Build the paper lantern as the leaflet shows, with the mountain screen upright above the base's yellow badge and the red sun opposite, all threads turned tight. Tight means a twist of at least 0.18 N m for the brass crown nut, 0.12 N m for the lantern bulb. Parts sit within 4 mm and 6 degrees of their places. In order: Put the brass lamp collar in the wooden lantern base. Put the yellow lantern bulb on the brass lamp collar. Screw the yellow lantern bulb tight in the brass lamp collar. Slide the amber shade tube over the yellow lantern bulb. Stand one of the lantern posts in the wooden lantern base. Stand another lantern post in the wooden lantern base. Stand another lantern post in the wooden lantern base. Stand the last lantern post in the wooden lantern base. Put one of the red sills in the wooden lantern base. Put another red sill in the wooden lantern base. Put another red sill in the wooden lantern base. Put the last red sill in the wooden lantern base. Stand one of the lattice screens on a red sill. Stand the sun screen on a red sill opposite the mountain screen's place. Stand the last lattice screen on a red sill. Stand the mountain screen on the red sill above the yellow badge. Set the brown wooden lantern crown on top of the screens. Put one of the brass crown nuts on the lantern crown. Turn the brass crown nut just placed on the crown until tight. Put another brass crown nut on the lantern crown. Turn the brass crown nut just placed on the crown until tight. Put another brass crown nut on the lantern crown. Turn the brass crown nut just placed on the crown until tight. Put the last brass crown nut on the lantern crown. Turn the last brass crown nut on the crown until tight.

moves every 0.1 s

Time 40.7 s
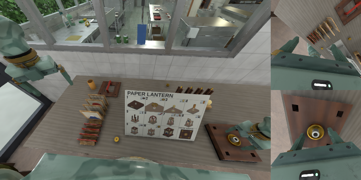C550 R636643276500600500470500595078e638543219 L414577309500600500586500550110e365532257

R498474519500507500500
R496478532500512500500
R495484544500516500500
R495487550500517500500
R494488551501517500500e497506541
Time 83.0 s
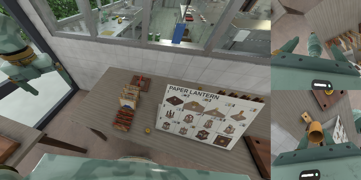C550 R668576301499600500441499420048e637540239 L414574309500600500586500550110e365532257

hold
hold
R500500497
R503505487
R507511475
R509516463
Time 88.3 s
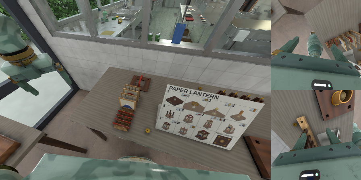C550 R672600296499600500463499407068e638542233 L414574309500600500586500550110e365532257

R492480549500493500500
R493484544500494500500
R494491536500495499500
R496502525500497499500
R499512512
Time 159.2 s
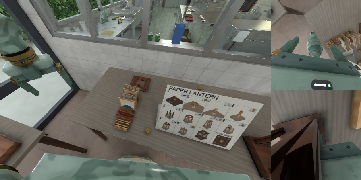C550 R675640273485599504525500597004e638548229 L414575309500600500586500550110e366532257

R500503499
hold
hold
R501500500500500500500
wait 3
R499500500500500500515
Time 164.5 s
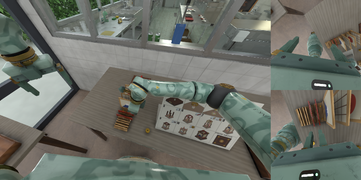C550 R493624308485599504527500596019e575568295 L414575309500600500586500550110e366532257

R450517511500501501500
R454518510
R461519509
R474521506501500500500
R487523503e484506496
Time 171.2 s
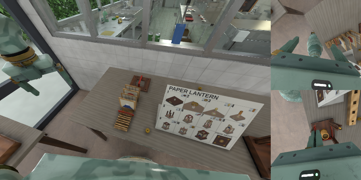C550 R657587248484599505525499597004e627529185 L414575309500600500586500550110e365532257

R536499474
R525507482
R514515491
R506517496
R502513498
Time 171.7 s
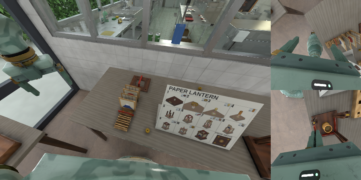C550 R667592241484599504525500597004e627529185 L414575309500600500586500550110e365532257

R501507499
R500504500
hold
hold
hold
R500508499499500500500
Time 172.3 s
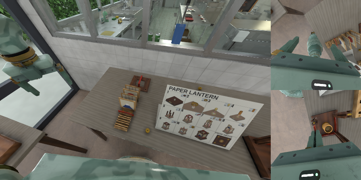C550 R667594241485599504525500597004e628530186 L414575309500600500586500550110e365532257

R500515499
R500514499
R500510500500499500500e501508500
R500507500e501506501
R500506500
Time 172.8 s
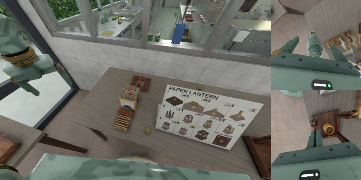C550 R667600241485599503524501597004e628532186 L414575309500600500586500550110e365532257

R500504500
R500501500
hold
hold
R500511499
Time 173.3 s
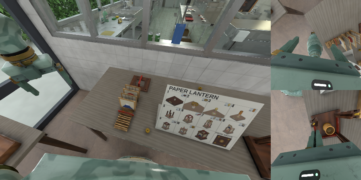C550 R667602241485599503524501597004e628532186 L414575309500600500586500550110e365532257

R500523499
R500533500
R500539500e505514507
R500541500500500500500e505516508
R500541499e505516509
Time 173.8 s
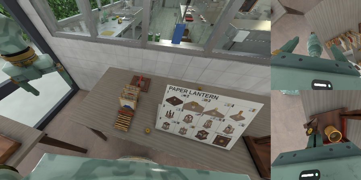C550 R667622241484599503524501597004e631539190 L414575309500600500586500550110e365532257

R500540499
R501537500
R500528500
R500519500
R500512499
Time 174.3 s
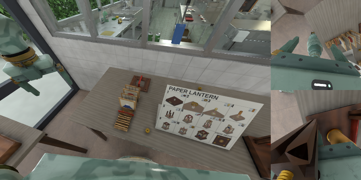C550 R667638241484599503524501597004e633544196 L414575309500600500586500550110e365532257

R500508499
hold
hold
R500501500500500500517
hold
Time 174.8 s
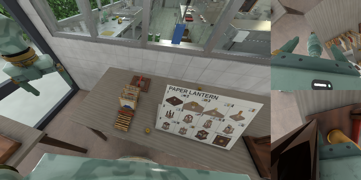C550 R667640241484599503524501597006e634545197 L414575309500600500586500550110e365532257

hold
hold
R499497500
R499487500
R500475500e496494489
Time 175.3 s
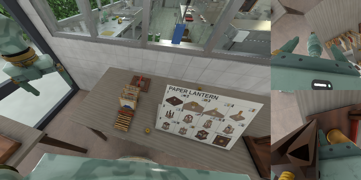C550 R667637241484599503524501597021e633544196 L414575309500600500586500550110e365532257

R500462500e494489485
R500453500e493486484
R500448499e492484484
R499447500e494482489
R497448502e495483492
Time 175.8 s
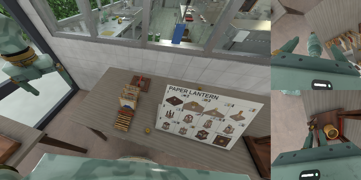C550 R667610241485599503524501597021e630536188 L414575309500600500586500550110e365532257

R494452504e495485493
R487462510e496489495
R478474517501500500500
R467486525
R459495530502501501500
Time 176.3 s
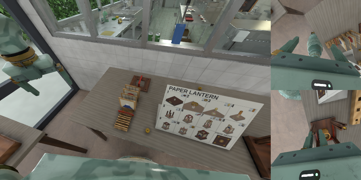C550 R655595250485599504524500597021e628531185 L414575309500600500586500550110e365532257

R456500532502501501500e503509503
R455501532502500500500
R455502531502500500500
R454503530503500500500
R453503529e508508515
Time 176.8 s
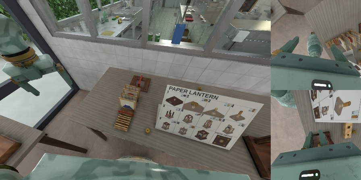C550 R630596266486599508525496597021e630534189 L414575309500600500586500550110e365532257

R453503528502501500500e510510522
R452503528502501500500e511509525
R452502528503500501500e511507529
R452502526e511508534
R451502526502500500500
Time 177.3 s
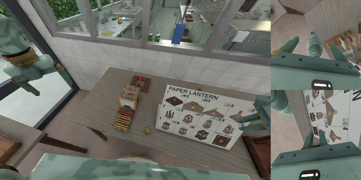C550 R604598281487599510525493596021e636539205 L414576309500600500586500550110e365532257

R450503525502500500500
R450503523502500500500
R450502523503500500500
R449502522
R449502521502500501500
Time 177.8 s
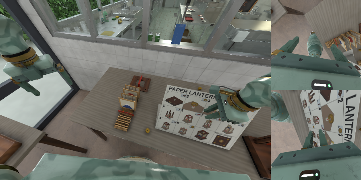C550 R579599292488598513526490596021e638542234 L414576309500600500586500550110e365532257

R449502520502500501500
R448503519502501500500
R448503518502501500500
R448503518502500500500
R448503517502500500500
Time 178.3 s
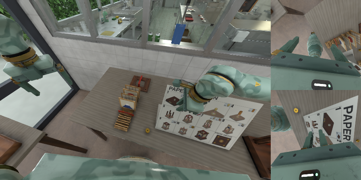C550 R549601303489598517526487596021e625546266 L414576309500600500586500550110e365532257

R448506515502500500500
R449510514502500500500
R449513513502500500500
R449515512502500500500
R450516511502500500500
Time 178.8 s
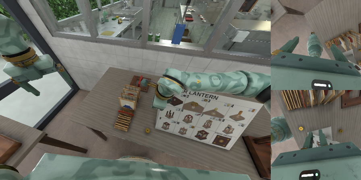C550 R520607310490597520526483595021e601551289 L414576309500600500586500550110e366532257

R450516511502500500500
R450515511502500500500
R450515510502500500500
R450515508502500500500
R450516508503500500500e449502509
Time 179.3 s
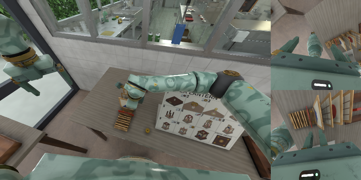C550 R495615314491597522527481594021e572557299 L414576309500600500586500550110e366532257

R453519507e451503505
R457523507502500500500e455505500
R466532505e462511496
R477540503e472520492
R489537502
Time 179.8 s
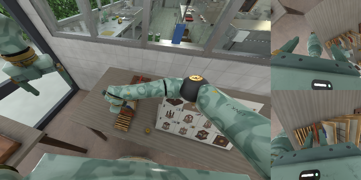C550 R473632317491597525527478594021e549561298 L414575309500600500586500550110e366532257

R497528501501500501500
R501519501
R501510501
R501505500
R501503499
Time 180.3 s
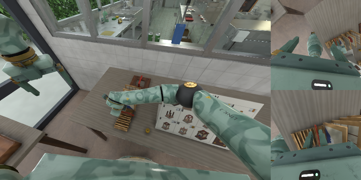C550 R473640317491596526527478594021e547567296 L414575309500600500586500550110e366532257

hold
hold
hold
R502510501
R504519502499500500500
R503517502498500500500
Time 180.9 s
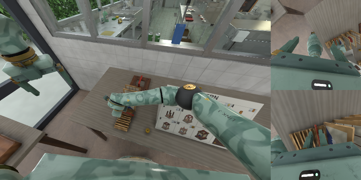C550 R474644318491596525527478594021e548570295 L414575309500600500586500550110e366532257

R502511502496500501500
R501506502496500501500
R501504501
R500502500499500500500
hold
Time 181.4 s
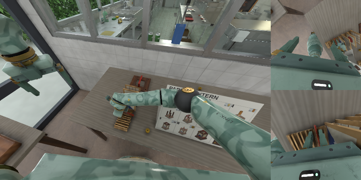C550 R474648318490598520527484595021e547572294 L414575309500600500586500550110e366532257

hold
hold
R500500500500500500479
hold
hold
hold
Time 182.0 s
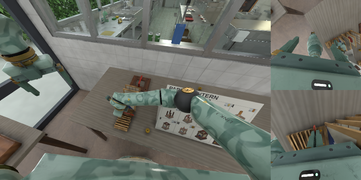C550 R474648319490598520527484595004e547572294 L414575309500600500586500550110e366532257

R500493499
R500481499
R501467500
R503457500500501500500
R506451500499502500500
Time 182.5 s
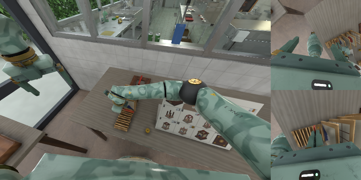C550 R475633319490597520528483594004e550565297 L414575309500600500586500550110e366532257

R511449500499502500500
R517451500499503500500
R526457500499506500500
R535463500499508500500e534480503
R542469499499509500500
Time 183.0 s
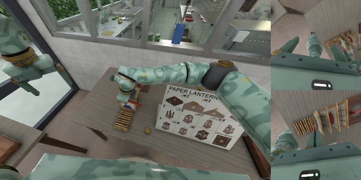C550 R489609319491598520537485591004e563549301 L414575309500600500586500550110e366532257

R546472499498510500500
R547473498498510500500
R548473497498510500500
R548473497499511500500
R547473496499511500500
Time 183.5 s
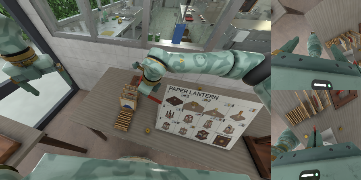C550 R514594318494598520555487583004e587540297 L414575309500600500586500550110e365532257

R547473495498510500500
R548473494498511500500
R548473494499511500500
R549476493499511500500
R551482491498511501500
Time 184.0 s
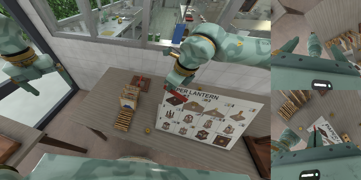C550 R540580314496598519570489571004e609532284 L414575309500600500586500550110e366532257

R552488490498512501500
R554493489499512500500
R554496488499512500500
R554498487499513500500
R554499486499513501500
